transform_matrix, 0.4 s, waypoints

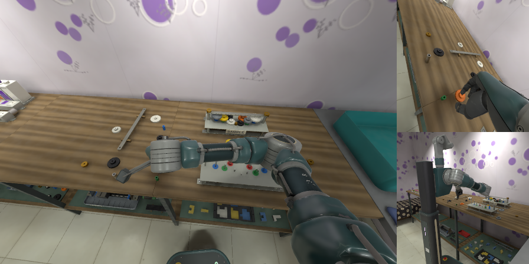R 412 119 101, 0 1 -100, 88 48 0, 11, tips 15 28 124, 15 66 126, 7 43 74, -10 40 66, -21 39 60. Base. Camera 132 -8 591, 67 -5 -74, -7 -100 0
matrix: -0.475 0.880 -0.003 0.412 0.880 0.475 0.009 0.119 0.009 0.001 -1.000 0.101; gripper: 0.011; thumb: 0.015 0.028 0.124; index: 0.015 0.066 0.126; middle: 0.007 0.043 0.074; ring: -0.010 0.040 0.066; little: -0.021 0.039 0.060
base: 0.000 0.000 0.000

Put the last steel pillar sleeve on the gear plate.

matrix: -0.497 0.868 -0.006 0.420 0.868 0.497 0.004 0.283 0.007 -0.004 -1.000 0.075; little: -0.021 0.039 0.059
